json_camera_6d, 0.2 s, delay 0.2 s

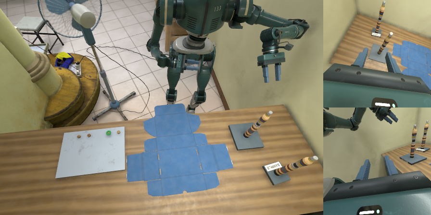R 211 -252 1027, 99 15 -8, -17 82 -54, 42. L 540 -138 836, 15 98 13, -98 17 -14, 51. Base. Camera 967, 1 -54 -84
{"right": {"position": [0.211, -0.252, 1.027], "rotation": [0.012, -0.548, -0.836, -0.169, 0.823, -0.542], "gripper": 0.042}, "left": {"position": [0.540, -0.138, 0.836], "rotation": [0.155, 0.106, -0.982, -0.976, 0.171, -0.135], "gripper": 0.051}, "base": [0.000, 0.000, 0.000]}

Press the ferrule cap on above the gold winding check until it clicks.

{"done": true}
